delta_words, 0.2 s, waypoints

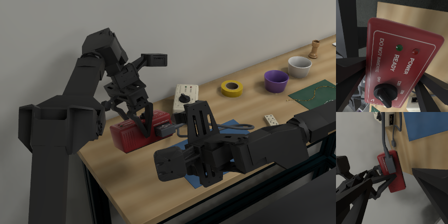R 16 547 642, -49 45 75, 21 89 -40, 66. L -61 586 714, 36 90 -24, -45 39 80, 62. Camera 711, 0 60 80, 100 1 0

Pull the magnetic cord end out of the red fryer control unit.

R left 2 away 2 tipaway 1 close 14 L right 0 close 5
